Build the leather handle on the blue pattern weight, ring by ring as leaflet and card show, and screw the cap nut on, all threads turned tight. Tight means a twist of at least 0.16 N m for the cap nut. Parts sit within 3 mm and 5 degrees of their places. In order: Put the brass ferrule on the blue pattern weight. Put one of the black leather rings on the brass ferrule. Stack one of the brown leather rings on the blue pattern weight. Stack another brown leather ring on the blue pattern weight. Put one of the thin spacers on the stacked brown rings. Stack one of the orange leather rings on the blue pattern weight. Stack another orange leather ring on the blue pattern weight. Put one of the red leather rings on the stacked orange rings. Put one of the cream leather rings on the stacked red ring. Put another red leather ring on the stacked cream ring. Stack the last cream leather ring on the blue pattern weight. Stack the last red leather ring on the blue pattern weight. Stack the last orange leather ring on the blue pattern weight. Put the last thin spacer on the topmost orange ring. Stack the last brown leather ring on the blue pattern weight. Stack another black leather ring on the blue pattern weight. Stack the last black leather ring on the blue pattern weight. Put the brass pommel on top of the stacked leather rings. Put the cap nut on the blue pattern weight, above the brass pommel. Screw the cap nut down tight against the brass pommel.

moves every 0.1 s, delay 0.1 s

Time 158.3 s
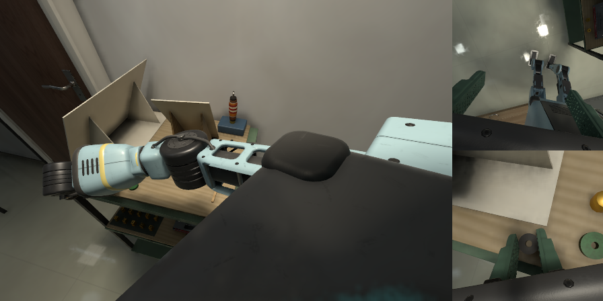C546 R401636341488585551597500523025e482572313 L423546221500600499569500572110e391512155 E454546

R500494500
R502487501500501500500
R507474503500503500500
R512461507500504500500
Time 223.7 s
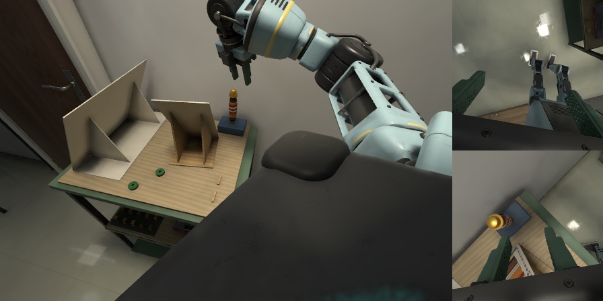C546 R514571399525594524570500428045e566542353 L423546221500600499569500572110e391512155 E454546

done
